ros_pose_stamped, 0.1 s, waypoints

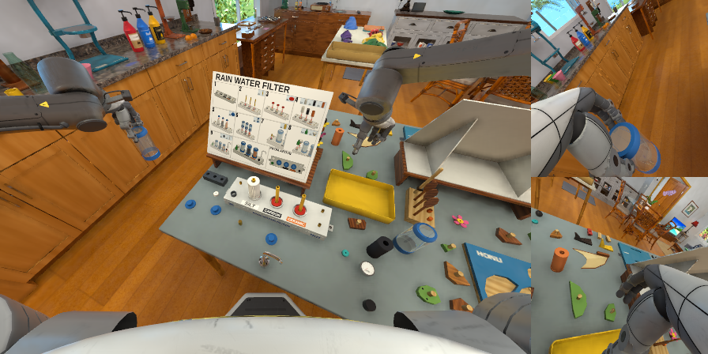R 608 -340 196, 0 0 -100, 53 -85 0, 79, tips 10 2 135, 25 98 135, 7 95 135, -11 44 71. L 638 440 224, 0 0 -100, -94 -34 0, 51, tips 13 -16 134, 26 -84 136, 7 -83 135, -11 -47 60. Base. Head 0 50. Camera 133 1 594, 64 0 -77, 0 -100 0
right_pose: {position: {x: 0.6084, y: -0.3403, z: 0.1961}, orientation: {x: -0.961, y: -0.276, z: 0.002, w: 0.000}}
right_gripper: {position: 0.0786}
right_thumb: {thumb_x: 0.0105, thumb_y: 0.0017, thumb_z: 0.1351}
right_index: {index_x: 0.0252, index_y: 0.0976, index_z: 0.1353}
right_middle: {middle_x: 0.0070, middle_y: 0.0954, middle_z: 0.1354}
right_ring: {ring_x: -0.0109, ring_y: 0.0435, ring_z: 0.0713}
left_pose: {position: {x: 0.6383, y: 0.4397, z: 0.2244}, orientation: {x: 0.819, y: -0.574, z: 0.000, w: 0.003}}
left_gripper: {position: 0.0507}
left_thumb: {thumb_x: 0.0130, thumb_y: -0.0164, thumb_z: 0.1341}
left_index: {index_x: 0.0257, index_y: -0.0840, index_z: 0.1357}
left_middle: {middle_x: 0.0070, middle_y: -0.0826, middle_z: 0.1350}
left_ring: {ring_x: -0.0107, ring_y: -0.0471, ring_z: 0.0602}
base: {forward: 0.0000, left: 0.0000, turn_left: 0.000}
head: {pan: -0.001, tilt: 0.874}

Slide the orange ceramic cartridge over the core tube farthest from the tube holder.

right_pose: {position: {x: 0.7079, y: -0.3649, z: 0.2183}, orientation: {x: -0.953, y: -0.302, z: 0.000, w: 0.000}}
right_gripper: {position: 0.0596}
right_thumb: {thumb_x: 0.0117, thumb_y: 0.0115, thumb_z: 0.1341}
right_index: {index_x: 0.0252, index_y: 0.0877, index_z: 0.1353}
right_middle: {middle_x: 0.0070, middle_y: 0.0854, middle_z: 0.1354}
right_ring: {ring_x: -0.0109, ring_y: 0.0435, ring_z: 0.0714}
left_pose: {position: {x: 0.6373, y: 0.4399, z: 0.2251}, orientation: {x: 0.819, y: -0.574, z: 0.000, w: 0.003}}
left_gripper: {position: 0.0357}
left_thumb: {thumb_x: 0.0138, thumb_y: -0.0325, thumb_z: 0.1320}
left_index: {index_x: 0.0255, index_y: -0.0748, index_z: 0.1346}
left_middle: {middle_x: 0.0067, middle_y: -0.0763, middle_z: 0.1340}
left_ring: {ring_x: -0.0107, ring_y: -0.0464, ring_z: 0.0603}
base: {forward: -0.0001, left: 0.0001, turn_left: 0.000}
head: {pan: 0.005, tilt: 0.874}
